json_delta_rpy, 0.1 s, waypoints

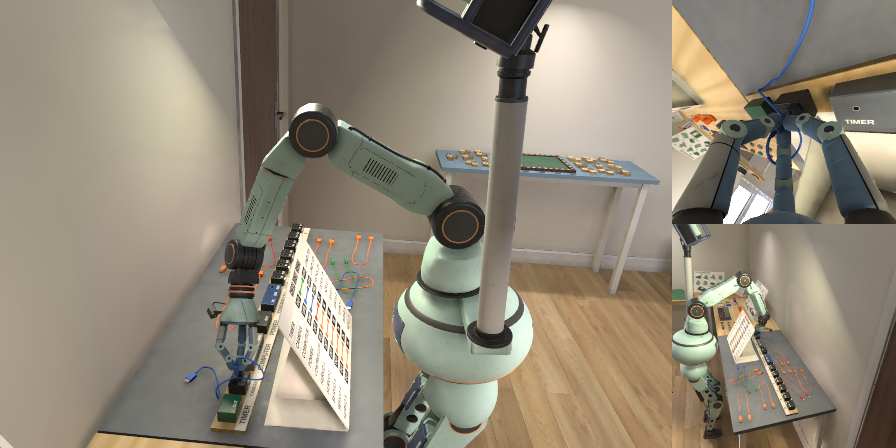R 463 175 71, -5 56 -83, -84 -47 -27, 4, tips 0 -11 146, 6 4 144, -10 6 146. Base. Camera 191 1072 843, 6 -91 -41, -100 -8 4

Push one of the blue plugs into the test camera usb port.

{"arm": {"position": {"x": 0.0, "y": -0.1, "z": -2.5}, "rotation": {"roll": 0.3, "pitch": 0.1, "yaw": -0.3}, "grip": 0.00, "thumb": {"thumb_x": -1.0, "thumb_y": 8.7, "thumb_z": -4.0}, "index": {"index_x": -0.6, "index_y": -0.6, "index_z": -0.1}, "middle": {"middle_x": 8.5, "middle_y": -9.1, "middle_z": -5.6}}, "base": {"forward": 0.1, "left": -0.2, "turn_left": 0.0}}
